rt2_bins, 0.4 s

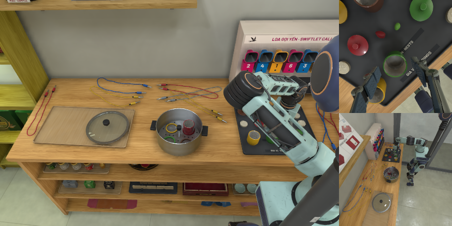R 428 -11 79, 0 -1 -100, -56 -83 0, 74. Base. Camera -319 443 1006, 68 4 -73, 3 -100 -3

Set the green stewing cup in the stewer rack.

0 128 128 116 128 128 128 118 128 128 128
